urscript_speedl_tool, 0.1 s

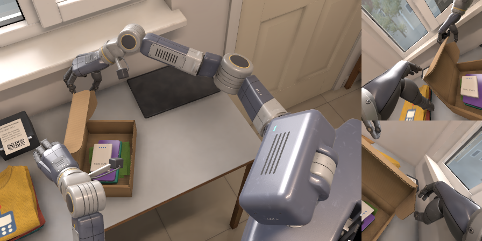R -299 944 758, -28 96 -6, -94 -28 -16, 40, tips 15 20 125, 24 74 126, 6 75 125, -10 40 66, -21 39 60. L -306 912 484, -26 91 33, 57 42 -70, 96, tips 15 10 124, 21 -103 125, 4 -104 125, -13 -105 122, -28 -102 103. Base. Camera 1142, 0 83 56, 100 0 0

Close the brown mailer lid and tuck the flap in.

speedl(in_tool([-0.004, 0.016, 0.015, 0.13, -0.04, 0.02]), a=5) # right
rq_move(149) # right
set_thumb([0.000, 0.000, 0.000]) # right
set_index([0.000, 0.000, 0.000]) # right
set_middle([0.000, 0.000, 0.000]) # right
set_ring([0.000, 0.000, 0.000]) # right
set_little([0.000, 0.000, 0.000]) # right
speedl(in_tool([0.007, -0.008, 0.009, 0.00, 0.00, 0.00]), a=5) # left
rq_move(0) # left
set_thumb([0.000, 0.000, 0.000]) # left
set_index([0.000, 0.000, 0.000]) # left
set_middle([0.000, 0.000, 0.000]) # left
set_ring([0.000, 0.000, 0.000]) # left
set_little([0.000, 0.000, 0.000]) # left
set_base([0.000, 0.000, 0.00])
